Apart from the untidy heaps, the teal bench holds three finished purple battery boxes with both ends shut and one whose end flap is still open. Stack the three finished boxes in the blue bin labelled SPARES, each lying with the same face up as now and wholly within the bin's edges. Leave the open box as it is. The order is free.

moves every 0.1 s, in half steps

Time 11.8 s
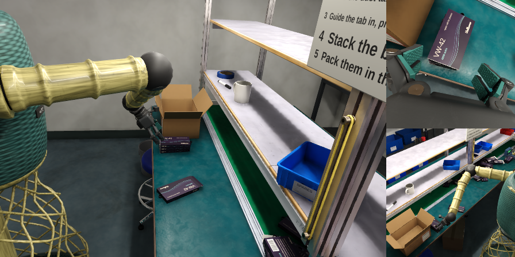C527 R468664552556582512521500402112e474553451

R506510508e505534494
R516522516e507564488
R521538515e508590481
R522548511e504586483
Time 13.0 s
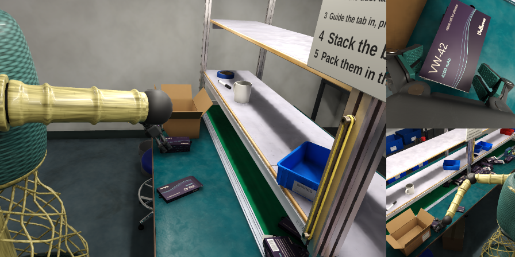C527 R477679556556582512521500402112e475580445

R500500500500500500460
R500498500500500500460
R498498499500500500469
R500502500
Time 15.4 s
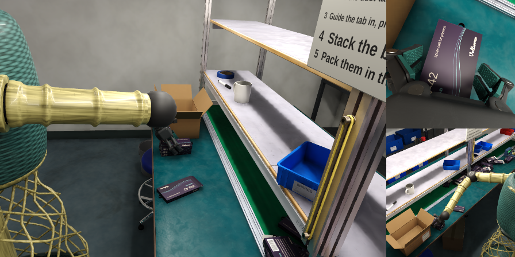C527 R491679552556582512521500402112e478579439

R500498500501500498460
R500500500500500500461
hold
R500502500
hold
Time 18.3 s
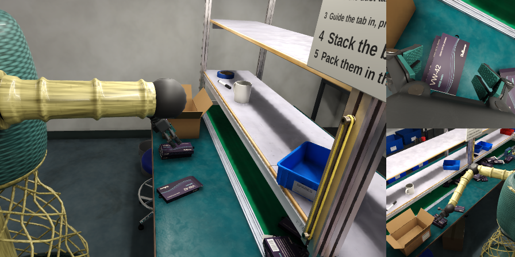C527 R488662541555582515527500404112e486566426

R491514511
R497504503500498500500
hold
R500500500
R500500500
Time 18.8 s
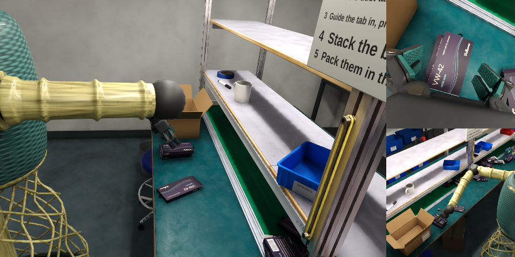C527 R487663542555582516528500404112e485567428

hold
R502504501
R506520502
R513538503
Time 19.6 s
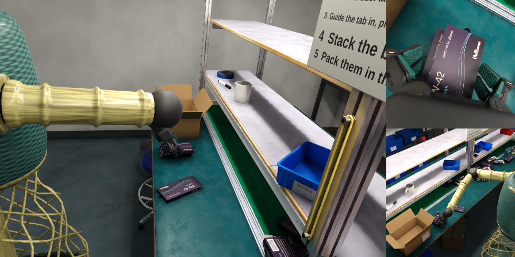C527 R491677544555582516527500404112e483575430

R503520515
R501514511
hold
hold
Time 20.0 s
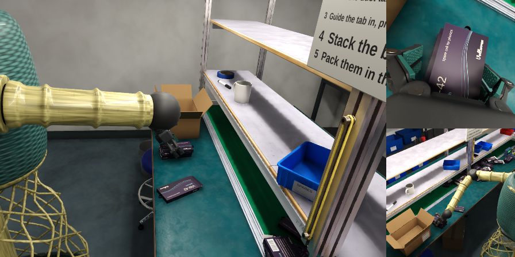C527 R492679546555582516527500404112e482578433

R498500499500500500460
R498500499500500500460
R500500500500500500460
R500500500500500500473
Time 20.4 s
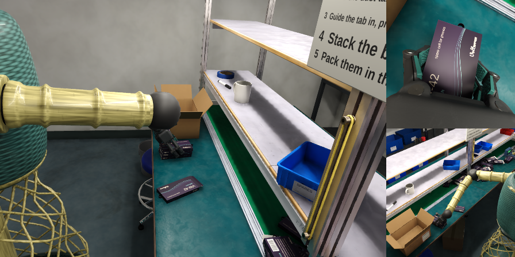C527 R492679546555582516527500404086e482578433

R500502500
hold
hold
R502484491
R504464483
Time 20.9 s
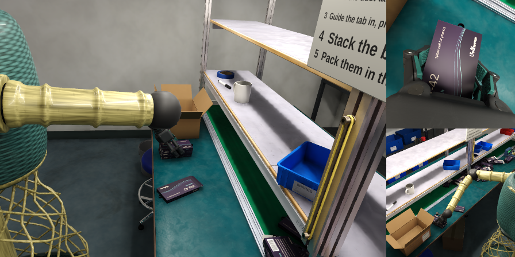C527 R492677545555582516527500404086e482577432

R505438473
R505420463
R508408457
R512406452
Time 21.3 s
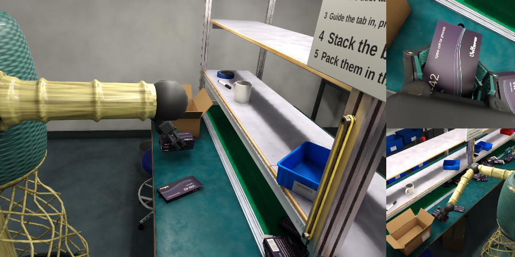C527 R493660537555582516528500404086e487566423

R517404446500498500500
R521408441
R523410438500498500500
R526416435498496499500
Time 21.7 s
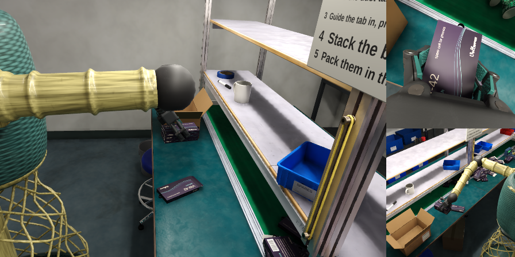C527 R497640524555582518530501405086e491551408

R531420429498496499500
R533424426500496500500
R537430422501494498500
R541436420500494497500
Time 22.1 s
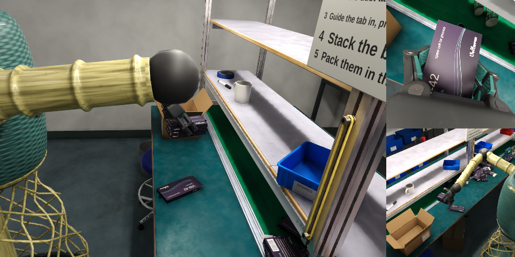C527 R505625508555581520534501406086e492539388

R544442417500492497500
R545448415498492499500
R549454413501492498500
R551458412501492498500
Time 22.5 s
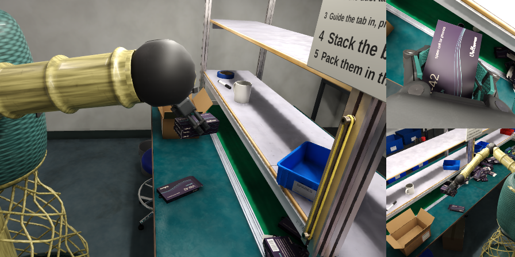C527 R515614489555580524540501408086e489531365

R554464412500490497500
R554466412500490497500
R555468410501492498500e468496395
R554470412501492498500
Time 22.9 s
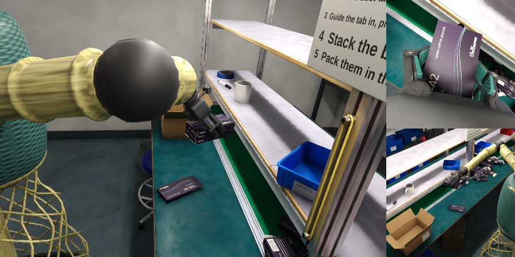C527 R526607470554579529546500411086e483528342

R554472412503490497500
R555470410501490496500
R552468410500490497500
R552468410501490498500
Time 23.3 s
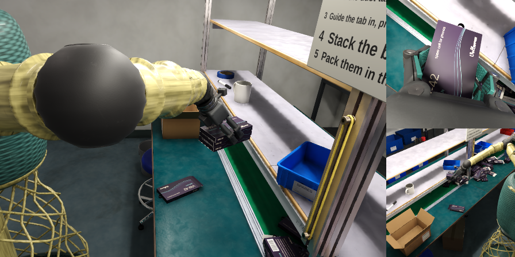C527 R538601450553578534553500415086e474527322

R554468412501490498500
R554470412501492498500e457510430
R555470410503492497500e458512435
R554470412501490496500e458508441
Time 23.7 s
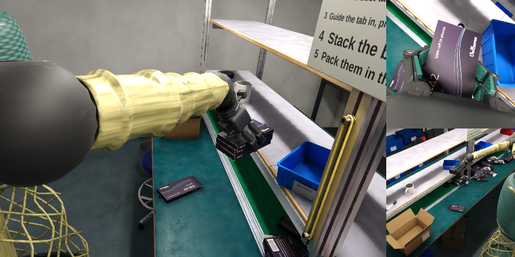C527 R550595431552576539559501419086e465528307

R555468413500490497500
R557468414501490498500
R560472417503490497500
R567474421503490497500
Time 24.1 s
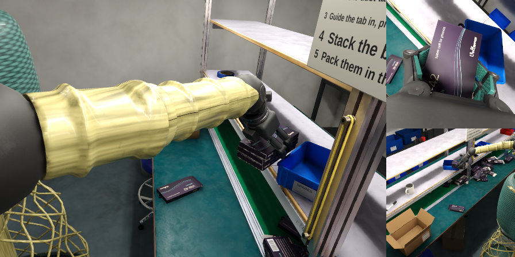C527 R563589412550575544566500425086e457530297

R578478430501492498500
R586482442500492497500
R586488463501492496500
R582494480501494496500
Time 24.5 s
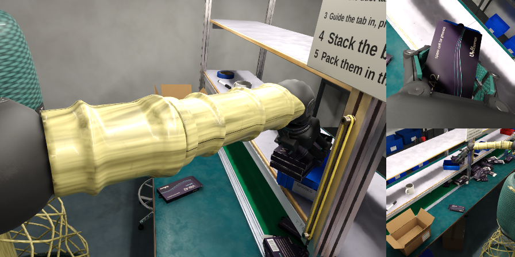C527 R581586401547574548571501429086e459534298

R564498496
R543500505
R520498507500500497500
R506496505
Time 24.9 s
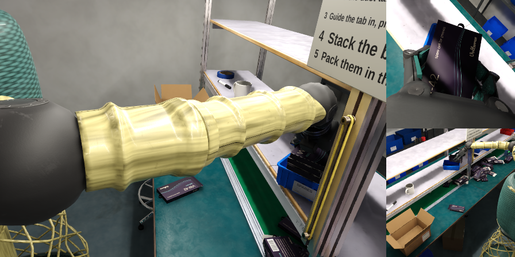C527 R589586401548573549571500430086e464536304

R500498503500500500500
R499498502
hold
hold
hold
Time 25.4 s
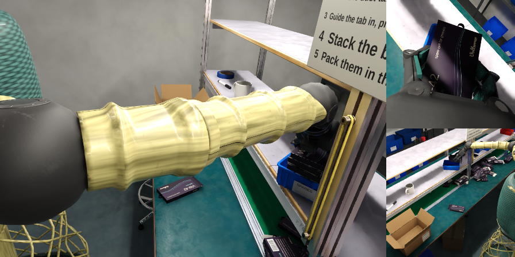C527 R590586401548573549571500430086e464536304

hold
hold
R496496502
R496496502
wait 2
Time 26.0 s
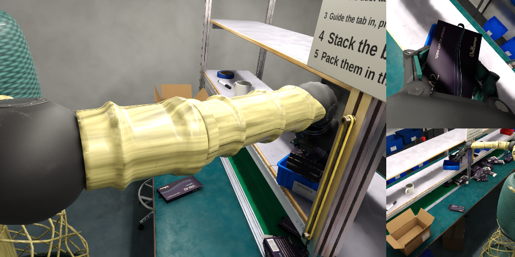C527 R589586401548573549571500430086e464536304

R510498516503498497500
R521498534504498495500
R527504546504500495500
R527514549
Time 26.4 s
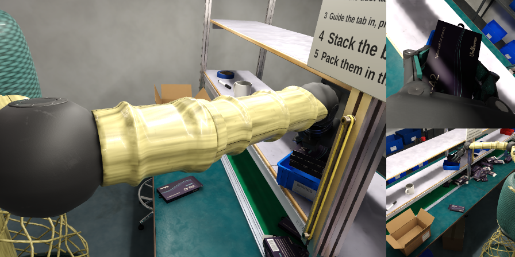C527 R593587407549571551572500430086e468537308

R517532530499500502500
R507546511492500506500
R502556501489500509500
R499560502488502511500
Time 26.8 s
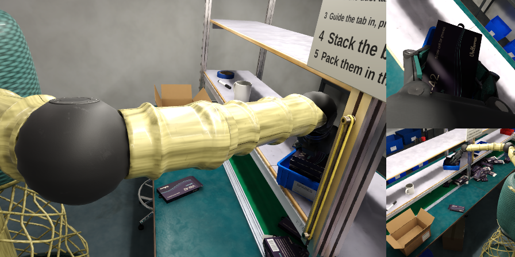C527 R596596410546575548572500430086e472539314

R497558503488502511500
R497548503489500509500e516518521
R497536500492500506500e511514515
R500524500496500505500
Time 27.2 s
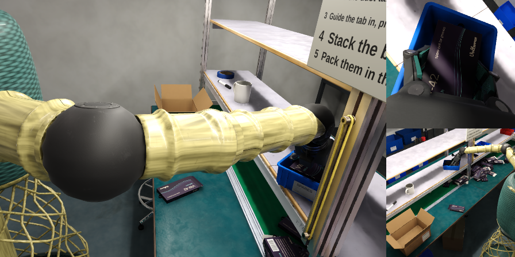C527 R596608411541581542571500430086e475542319

R500510500
hold
hold
hold
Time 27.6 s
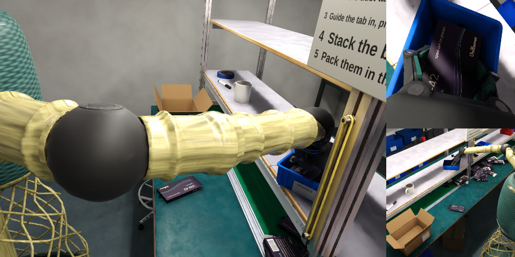C527 R596609410540582541572501430086e476542319

R499498502500500500510
R499498502500500500506
hold
R499498502
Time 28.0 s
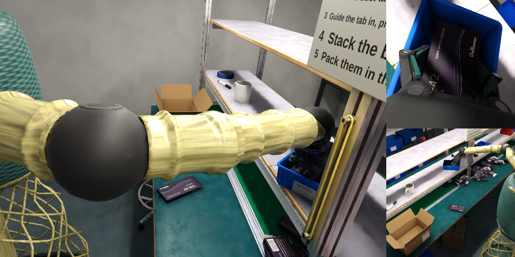C527 R596609411540582541571501430092e476542319

R499498502
R494486495501500498500
R486472488504500495500
R480460480505500494500
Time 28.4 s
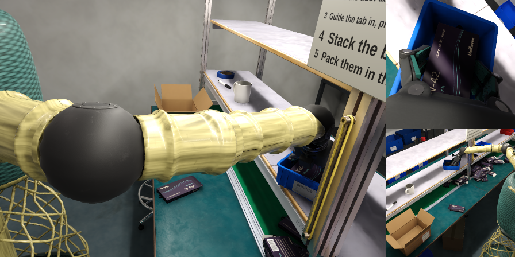C527 R595606409541581542571500430092e474541317

R474454475506500492500
R469442471509500492500
R459434465511500491500
R440440460508498494500
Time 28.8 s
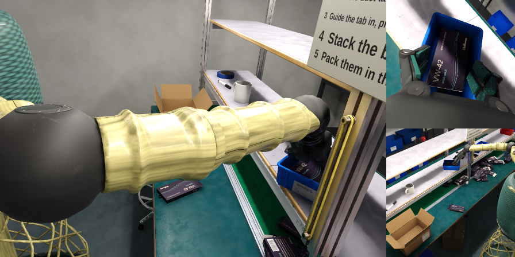C527 R588595403546575547571500430092e466538305

R421452457505498497520
R407468458
R401478459501500498500
R403482460500500500500
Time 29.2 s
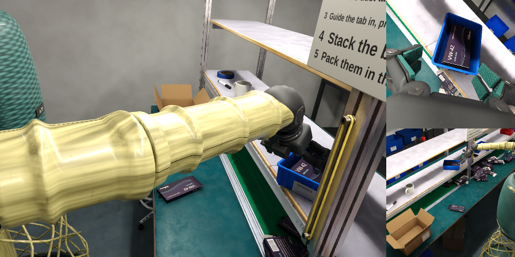C527 R569586394548573549571500430112e450536288

R410486464
R431488473
R452492483
R474498491
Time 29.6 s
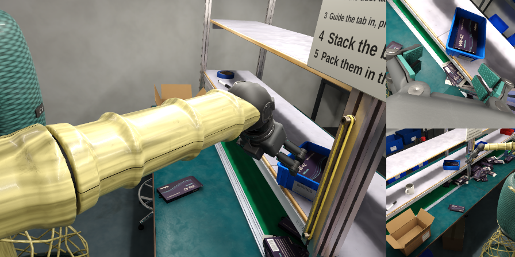C527 R554584387548573549571500430112e438537278

hold
hold
R500500503
hold
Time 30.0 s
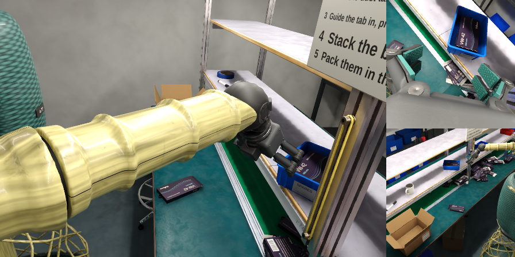C527 R553584387548573549571500430112e437537278

hold
hold
hold
hold
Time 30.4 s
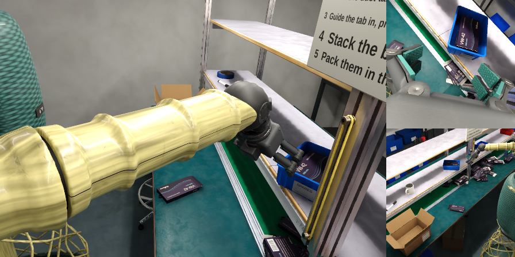C527 R552584387548573549571500430112e437537278

hold
hold
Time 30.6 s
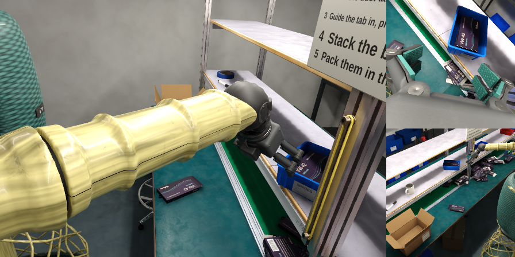C527 R552584387548573549571500430112e437537278

hold
hold
R500498503
done
